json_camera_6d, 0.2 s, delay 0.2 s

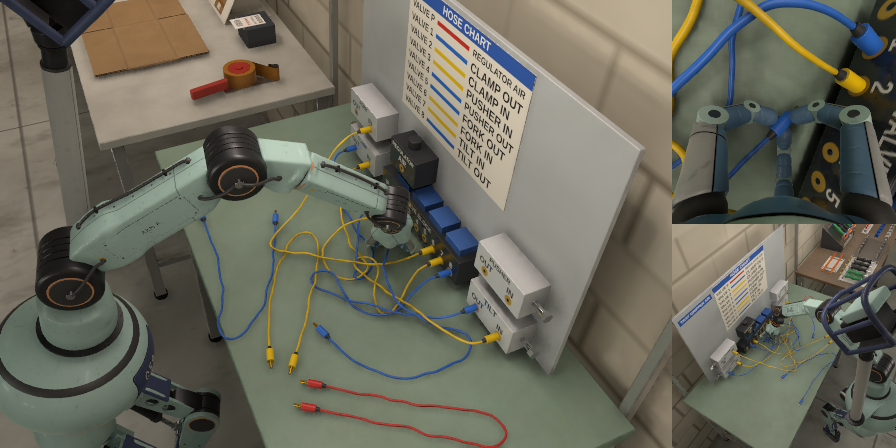R 137 36 1543, 11 28 95, 94 -35 0, 16, tips 0 -16 131, 15 8 132, -13 7 132. Base. Camera 1105, 0 -72 -70
{"arm": {"position": [0.137, 0.036, 1.543], "rotation": [-0.333, -0.894, 0.299, 0.937, -0.349, -0.003], "gripper": 0.016, "thumb": [0.000, -0.016, 0.131], "index": [0.015, 0.008, 0.132], "middle": [-0.013, 0.007, 0.132]}, "base": [0.000, 0.000, 0.000]}

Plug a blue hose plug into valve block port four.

{"arm": {"position": [0.130, 0.021, 1.535], "rotation": [-0.333, -0.894, 0.300, 0.937, -0.349, -0.002], "gripper": 0.000, "thumb": [0.000, -0.010, 0.128], "index": [0.005, 0.003, 0.127], "middle": [-0.006, 0.003, 0.127]}, "base": [0.000, 0.000, 0.000]}
